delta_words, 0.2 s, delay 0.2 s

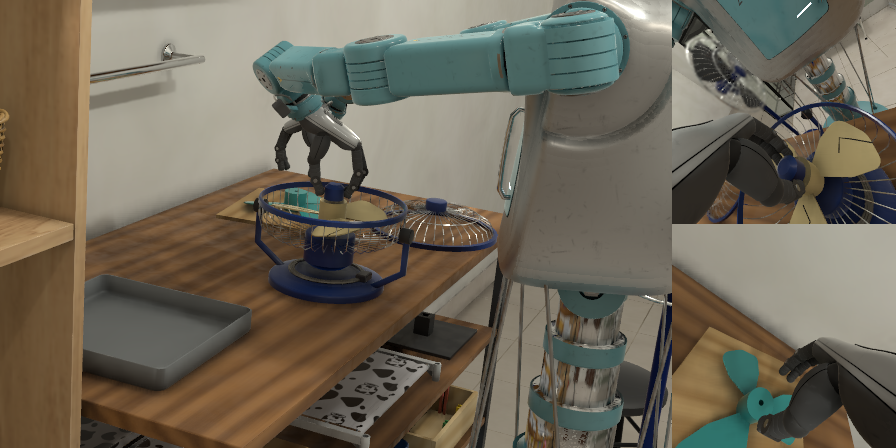R -32 543 2249, 0 100 0, -79 0 61, 60, tips 15 9 124, 21 84 126, 4 84 125. L 39 471 1822, 1 100 0, -99 1 -12, 31, tips 15 -23 124, 21 -69 126, 4 -69 125. Base. Camera 642, 2 28 96, 100 -9 0

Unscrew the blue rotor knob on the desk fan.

R right 0 open 1t500500500i500500500m500499500 L left 1 down 1 ccw 9 close 18t500493498i499509498m500504500
